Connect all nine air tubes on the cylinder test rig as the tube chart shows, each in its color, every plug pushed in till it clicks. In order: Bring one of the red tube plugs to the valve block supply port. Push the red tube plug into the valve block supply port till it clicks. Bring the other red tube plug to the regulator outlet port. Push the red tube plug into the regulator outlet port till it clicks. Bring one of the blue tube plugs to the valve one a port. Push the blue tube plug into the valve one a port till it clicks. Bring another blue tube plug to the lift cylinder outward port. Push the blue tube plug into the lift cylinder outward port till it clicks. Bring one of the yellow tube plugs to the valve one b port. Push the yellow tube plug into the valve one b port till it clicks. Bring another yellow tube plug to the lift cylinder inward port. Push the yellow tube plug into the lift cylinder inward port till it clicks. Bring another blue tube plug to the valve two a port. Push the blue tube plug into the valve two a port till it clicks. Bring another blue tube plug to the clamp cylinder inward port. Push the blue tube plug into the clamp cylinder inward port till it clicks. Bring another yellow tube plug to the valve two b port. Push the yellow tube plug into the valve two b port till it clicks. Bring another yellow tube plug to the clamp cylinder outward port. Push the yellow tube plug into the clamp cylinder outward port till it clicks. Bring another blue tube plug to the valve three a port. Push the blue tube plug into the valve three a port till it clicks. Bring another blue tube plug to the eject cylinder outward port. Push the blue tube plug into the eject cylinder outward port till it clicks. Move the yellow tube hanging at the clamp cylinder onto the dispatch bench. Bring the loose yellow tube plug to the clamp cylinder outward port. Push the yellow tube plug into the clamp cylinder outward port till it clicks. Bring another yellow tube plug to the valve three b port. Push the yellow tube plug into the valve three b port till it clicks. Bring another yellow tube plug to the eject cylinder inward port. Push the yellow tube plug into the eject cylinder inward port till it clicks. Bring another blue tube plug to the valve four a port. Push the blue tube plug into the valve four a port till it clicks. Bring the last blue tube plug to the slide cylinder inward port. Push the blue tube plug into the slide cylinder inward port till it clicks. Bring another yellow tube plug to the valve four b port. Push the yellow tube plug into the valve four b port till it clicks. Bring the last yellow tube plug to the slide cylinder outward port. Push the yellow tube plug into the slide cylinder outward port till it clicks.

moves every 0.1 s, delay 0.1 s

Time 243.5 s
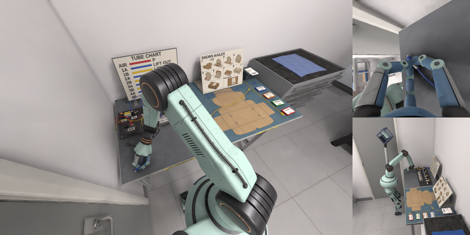C553 R449676296465567434531574559000t500496640i510502643m490502643e494555315 E480553

R500498500
R500495500
R500489500
R500484500
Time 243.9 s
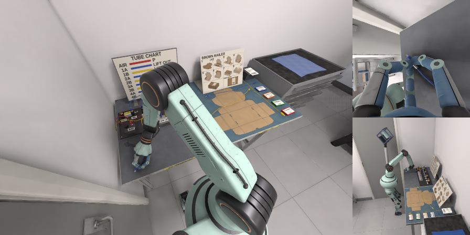C553 R449675296466567434531575559000t500496640i510502643m490502643e495554314 E480553

R500483500
R500486500
R500491500
hold
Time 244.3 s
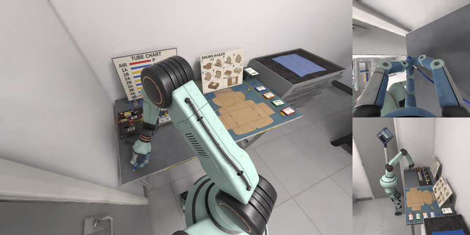C553 R449668296465567434531574559000t500496640i510502643m490502643e497549312 E480553

hold
hold
R501487502501500500500
R502472506502498499500
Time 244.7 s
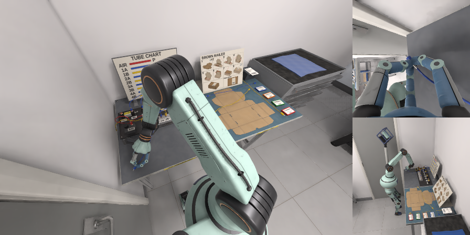C553 R449667296466567434531574559000t500496640i510502643m490502643e497548311 E480553

R506462513506494497500
R510458522511490495500
R515457533515487495500
R519462541516486495500
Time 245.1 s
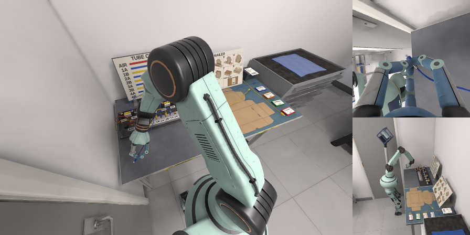C553 R453651303476576440528565571000t500496640i510502643m490502643e504537305 E480553

R522468546517485495500
R524473548518484495500
R524478549519484496500
R526481552520484497500
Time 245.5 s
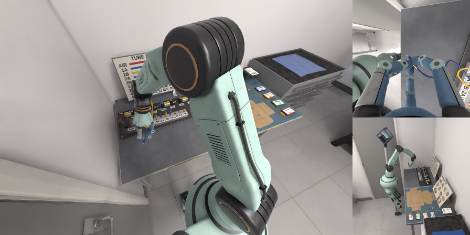C553 R463638323493590458513543589000t500496640i510502643m490502643e512529299 E480553

R527485553521484499500
R527488553521483500500
R528491553521483501500
R528494553521483502500
